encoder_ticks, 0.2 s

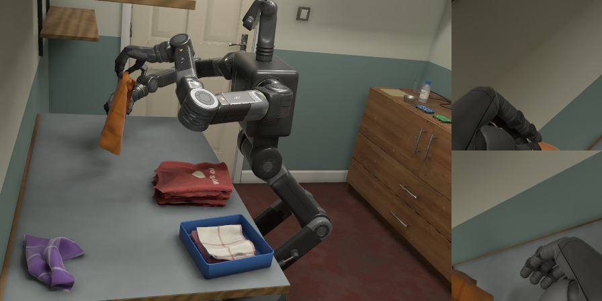R joints 55 61 -66 110 79 -14 68, 506 -120 147, 5 93 -37, 100 -5 -1, 44, tips 15 17 124, 21 76 126, 4 76 125, -12 77 122, -27 79 109. L joints 95 32 -67 121 37 -87 67, 512 43 342, 51 -11 -85, -83 18 -53, 0, tips 16 -40 125, 23 -51 126, 4 -51 126, -13 -47 122, -28 -49 109. Torso joints 273. Base. Camera 586 1617 784, -26 -88 -40, -96 23 13
2673,2747,1302,3305,2941,1883,2821,44,15,17,124,21,76,126,4,76,125,-12,77,122,-27,79,109,3123,2414,1290,3420,2474,1053,2813,0,16,-40,125,23,-51,126,4,-51,126,-13,-47,122,-28,-49,109,273,0,0,2048

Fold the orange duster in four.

2673,2747,1302,3305,2942,1883,2821,44,15,17,124,21,76,125,4,76,125,-12,77,122,-27,79,109,3124,2413,1290,3420,2474,1052,2814,0,17,-63,115,20,-38,121,5,-43,122,-13,-47,122,-27,-49,109,273,0,0,2048
